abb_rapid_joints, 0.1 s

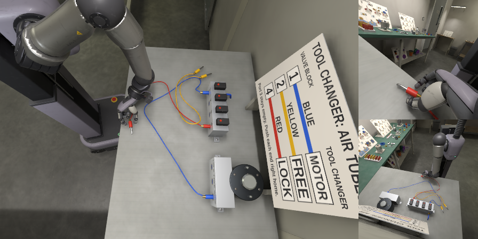R joints 133 13 -5 127 131 56 49, 245 -320 15, -1 -56 -83, -100 1 0, 14, tips 13 20 105, 13 58 105, 6 37 62, -8 34 55. Torso joints 754. Base. Camera 342 -598 705, 14 33 -93, 97 -25 5
MoveAbsJ [132.9,13.0,-5.0,127.5,130.7,55.5,48.7], vmax, fine, tool0;
g_MoveTo 14.4;
Set_thumb [12.8,20.5,104.6];
Set_index [12.6,58.3,105.1];
Set_middle [5.6,36.7,61.9];
Set_ring [-8.0,33.8,55.2];
Set_torso [754.4];
Set_base [0.0,0.0,0.0];

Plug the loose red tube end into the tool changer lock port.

MoveAbsJ [132.3,13.2,-5.4,127.3,130.0,54.8,48.7], vmax, fine, tool0;
g_MoveTo 14.3;
Set_thumb [12.6,19.9,104.6];
Set_index [12.4,58.2,105.0];
Set_middle [5.6,36.8,62.0];
Set_ring [-8.1,34.0,54.4];
